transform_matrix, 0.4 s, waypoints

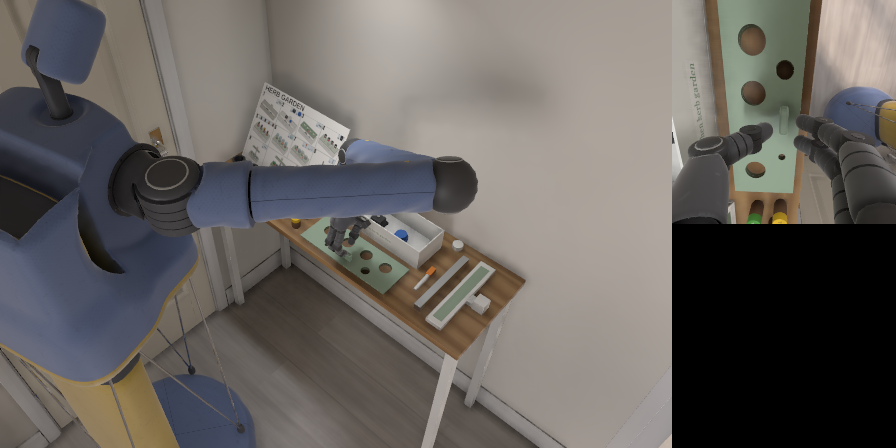R 564 -389 77, 1 1 -100, -96 27 0, 28, tips 0 -26 176, 15 24 178, -15 24 178. Base. Camera -536 -935 1441, 61 32 -72, 47 -88 0
matrix: -0.268 -0.963 0.006 0.564 -0.963 0.268 0.006 -0.389 -0.007 -0.004 -1.000 0.077; gripper: 0.028; thumb: 0.000 -0.026 0.176; index: 0.015 0.024 0.178; middle: -0.015 0.024 0.178
base: 0.000 0.000 0.000

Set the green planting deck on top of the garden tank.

matrix: -0.260 -0.966 0.005 0.565 -0.966 0.260 0.007 -0.390 -0.008 -0.003 -1.000 0.058; thumb: 0.000 -0.026 0.177; index: 0.015 0.025 0.178; middle: -0.015 0.025 0.178
